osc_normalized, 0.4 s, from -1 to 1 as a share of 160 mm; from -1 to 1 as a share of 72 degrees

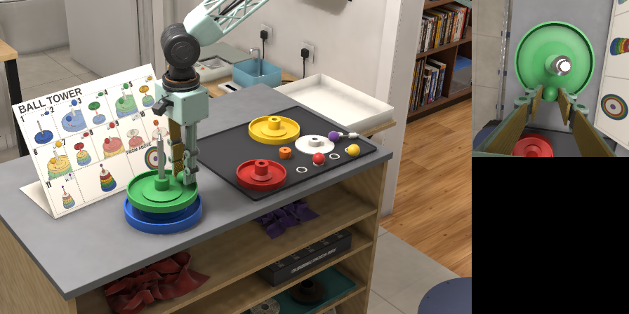R 975 272 960, 0 0 -100, 68 -73 0, 38. Base. Camera 731 1785 1888, 6 -86 -50, -100 -8 1

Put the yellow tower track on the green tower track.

[-0.022, -0.039, 0.075, 0.000, 0.000, 0.000, 0.36, 0.000, 0.000, 0.000]
